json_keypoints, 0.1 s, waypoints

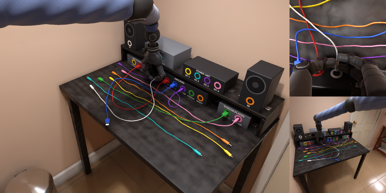R 736 -853 32, -2 -7 -100, 81 58 -6, 0, tips 0 -14 159, 15 6 161, -15 11 160. Base. Camera -411 -650 775, 80 -10 -60, -12 -99 1
{"arm": {"points": [738.6, -843.8, 151.6, 727.9, -858.6, 32.6, 744.2, -846.9, 31.4], "thumb": [0.0, -14.2, 158.9], "index": [15.2, 6.1, 160.6], "middle": [-15.2, 10.7, 160.5]}, "base": [0.0, 0.0, 0.000]}

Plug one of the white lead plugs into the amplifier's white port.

{"arm": {"points": [741.5, -846.0, 151.6, 729.7, -860.7, 32.7, 746.0, -849.2, 31.3], "thumb": [0.0, 9.5, 141.6], "index": [15.2, -13.3, 146.5], "middle": [-15.2, -8.8, 148.2]}, "base": [-0.1, -0.1, -0.001]}
